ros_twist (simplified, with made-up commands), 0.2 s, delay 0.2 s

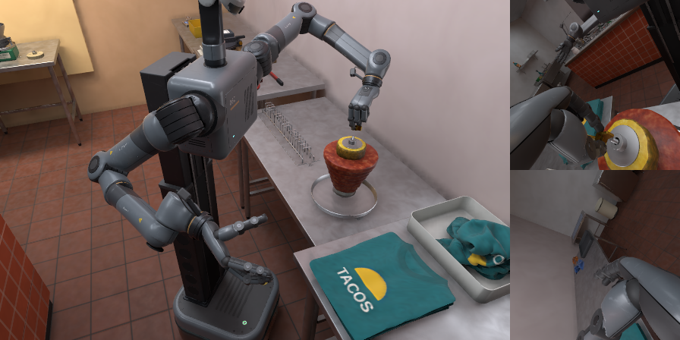R 360 -426 1200, 92 39 8, 38 -82 -42, 96, tips 17 -13 122, 29 106 123, 6 107 125, -18 107 121. L 450 241 1138, 9 -12 -99, 27 96 -9, 5, tips 15 -29 124, 24 -56 125, 6 -45 63, -14 -43 56. Base. Camera 538 -882 1775, -31 73 -61, 93 37 -2

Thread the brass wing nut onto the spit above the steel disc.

right_twist: {linear: {x: 0.000, y: 0.000, z: 0.000}, angular: {x: 0.00, y: 0.00, z: 0.00}}
right_gripper: {position: 0.096}
right_thumb: {thumb_x: 0.000, thumb_y: 0.000, thumb_z: 0.000}
right_index: {index_x: 0.000, index_y: 0.000, index_z: 0.000}
right_middle: {middle_x: 0.000, middle_y: 0.000, middle_z: 0.000}
right_ring: {ring_x: 0.000, ring_y: 0.000, ring_z: 0.000}
left_twist: {linear: {x: 0.000, y: 0.000, z: 0.000}, angular: {x: 0.00, y: 0.00, z: 0.00}}
left_gripper: {position: 0.000}
left_thumb: {thumb_x: 0.000, thumb_y: 0.025, thumb_z: 0.005}
left_index: {index_x: 0.000, index_y: -0.025, index_z: 0.005}
left_middle: {middle_x: 0.000, middle_y: 0.000, middle_z: 0.000}
left_ring: {ring_x: 0.000, ring_y: 0.000, ring_z: 0.000}
cmd_vel: {linear: {x: 0.000, y: 0.000}, angular: {z: 0.00}}
